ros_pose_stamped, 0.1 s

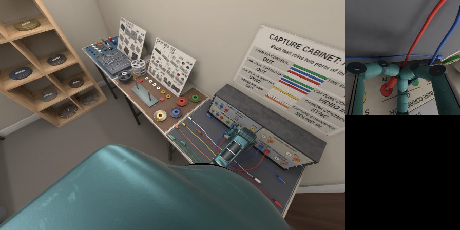R 576 11 897, 50 47 -72, 5 82 57, 3, tips 0 -15 137, 3 2 137, -9 5 135. Base. Camera 81 48 1614, 40 37 -84, 68 -73 0
pose: {position: {x: 0.5755, y: 0.0114, z: 0.8973}, orientation: {x: 0.101, y: 0.923, z: 0.281, w: 0.243}}
gripper: {position: 0.0028}
thumb: {thumb_x: 0.0000, thumb_y: -0.0152, thumb_z: 0.1370}
index: {index_x: 0.0027, index_y: 0.0016, index_z: 0.1370}
middle: {middle_x: -0.0093, middle_y: 0.0054, middle_z: 0.1354}
base: {forward: 0.0000, left: 0.0000, turn_left: 0.000}

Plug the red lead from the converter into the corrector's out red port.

pose: {position: {x: 0.5763, y: 0.0091, z: 0.9015}, orientation: {x: 0.104, y: 0.920, z: 0.280, w: 0.253}}
gripper: {position: 0.0000}
thumb: {thumb_x: 0.0000, thumb_y: -0.0092, thumb_z: 0.1335}
index: {index_x: -0.0039, index_y: -0.0020, index_z: 0.1319}
middle: {middle_x: -0.0047, middle_y: 0.0028, middle_z: 0.1325}
